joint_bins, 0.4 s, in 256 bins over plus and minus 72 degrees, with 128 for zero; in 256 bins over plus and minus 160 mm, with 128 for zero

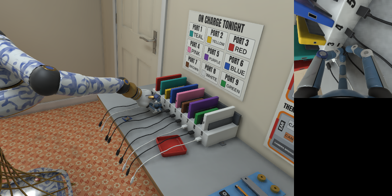R joints 68 99 71 90 36 -28 57, 707 -193 808, 79 1 -61, -61 0 -79, 9, tips 0 -7 145, 15 8 146, -12 6 147. Torso joints 578. Base. Camera 201 -1005 1367, 42 77 -47, 89 -46 4

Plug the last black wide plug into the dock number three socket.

128 129 129 128 126 127 128 0 128 129 128 126 127 127 130 127 127 128 128 128 128
